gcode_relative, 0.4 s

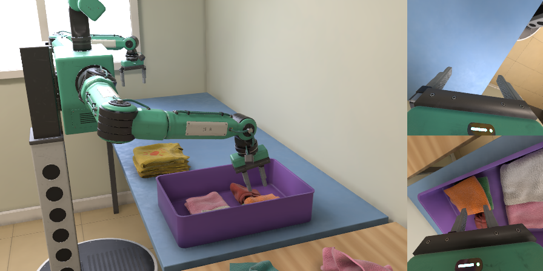R 499 -631 127, 26 -1 -96, -95 18 -26, 40. L 329 507 234, 0 0 -100, -97 -24 0, 110. Base. Camera -58 -1732 740, 31 89 -34, 94 -33 -2

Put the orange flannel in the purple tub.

T1 G91 G1 X38.9 Y-1.7 Z4.3 A2.3 B5.5 C-12.8 S39.6
